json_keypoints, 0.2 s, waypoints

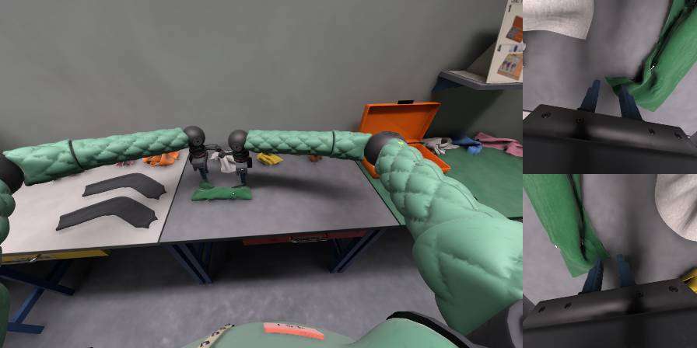R 727 28 848, 0 0 -100, 100 0 0, 26. L 770 211 848, 0 0 -100, -100 1 0, 34. Base. Head -5 44. Camera 147 -5 1441, 71 -6 -70, -9 -100 0
{"right": {"points": [726.8, 28.8, 968.0, 704.3, 28.4, 847.9, 749.8, 28.2, 848.0]}, "left": {"points": [770.2, 211.4, 968.3, 742.7, 211.6, 848.4, 796.8, 211.2, 848.2]}, "base": [0.0, 0.0, 0.000], "head": [-0.088, 0.767]}

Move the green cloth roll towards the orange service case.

{"right": {"points": [725.5, 28.8, 952.5, 703.2, 28.4, 832.5, 748.7, 28.3, 832.6]}, "left": {"points": [770.6, 210.3, 952.6, 743.5, 210.5, 832.7, 797.5, 210.1, 832.6]}, "base": [0.0, -0.1, 0.000]}
